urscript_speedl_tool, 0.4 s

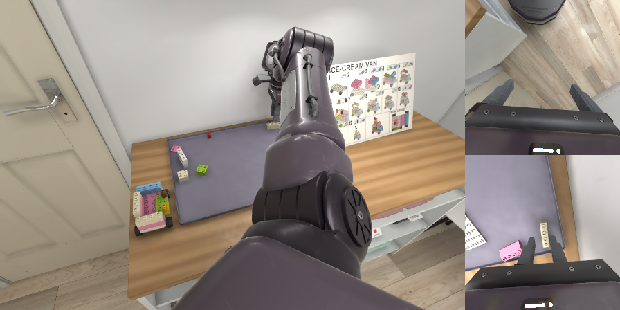R 172 476 738, 0 100 -1, -13 1 99, 28. L -442 405 38, 0 100 0, -45 0 -89, 110. Base. Head -63 43. Camera 545, 0 69 73, 100 0 0

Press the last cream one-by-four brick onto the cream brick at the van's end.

speedl(in_tool([-0.013, 0.009, 0.022, 0.00, -0.01, -0.09]), a=5) # right
rq_move(189) # right
speedl(in_tool([0.000, 0.001, 0.000, 0.00, 0.00, 0.00]), a=5) # left
rq_move(0) # left
set_base([0.000, 0.000, 0.000])
set_head([0.00, 0.00])
